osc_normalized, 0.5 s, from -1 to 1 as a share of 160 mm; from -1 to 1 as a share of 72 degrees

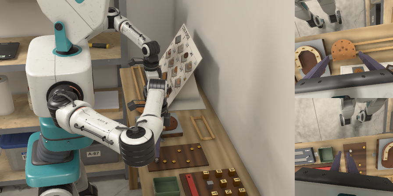R 343 -216 96, 0 0 -100, 30 95 0, 22. L 410 193 48, 0 0 -100, 5 100 0, 122. Base. Camera 102 -1215 957, 17 83 -53, 98 -20 0

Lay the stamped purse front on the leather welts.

[0.000, 0.000, 0.000, 0.000, 0.000, 0.000, 0.66, 0.001, 0.001, -0.075, 0.001, 0.007, -0.007, -0.91, 0.000, 0.000, 0.000]
